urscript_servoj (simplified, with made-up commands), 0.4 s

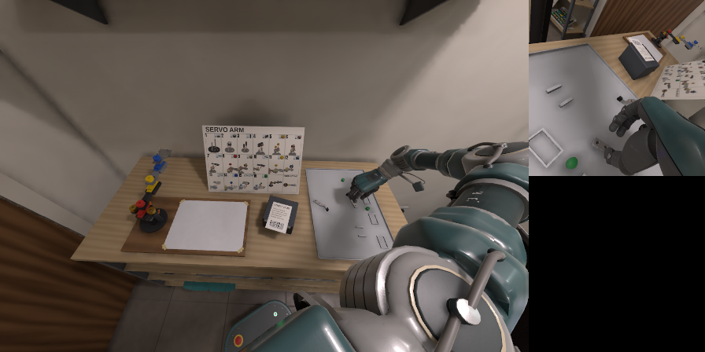R joints 95 88 -145 58 157 -71 -133, 280 -584 58, 0 0 -100, 29 96 0, 23, tips 15 28 124, 23 66 125, 6 66 125, -10 40 66, -22 39 60. Torso joints 769. Base. Head -29 50. Camera 119 -45 686, 56 -31 -77, -49 -87 0
servoj([1.6614, 1.5320, -2.5261, 1.0192, 2.7420, -1.2368, -2.3216])
rq_move(193)
set_thumb([0.015, 0.028, 0.124])
set_index([0.023, 0.066, 0.125])
set_middle([0.006, 0.066, 0.125])
set_ring([-0.010, 0.040, 0.066])
set_little([-0.022, 0.039, 0.060])
set_torso([0.769])
set_base([0.000, 0.000, 0.0000])
set_head([-0.5070, 0.8713])

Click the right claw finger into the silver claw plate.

servoj([1.6117, 1.4927, -2.5503, 0.9862, 2.8073, -1.2325, -2.3789])
set_thumb([0.015, 0.027, 0.124])
set_little([-0.021, 0.040, 0.060])
set_torso([0.768])
set_base([0.000, 0.000, -0.0003])
set_head([-0.5058, 0.8721])
